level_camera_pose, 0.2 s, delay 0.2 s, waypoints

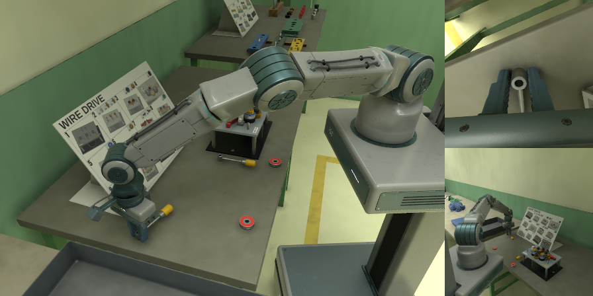R -215 662 560, 1 100 1, -82 0 57, 21. Base. Camera 677, -1 58 81, 100 1 0
R446665390501600501418500557021 B500500500

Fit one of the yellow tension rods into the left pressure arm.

R446662390501600500418500557000
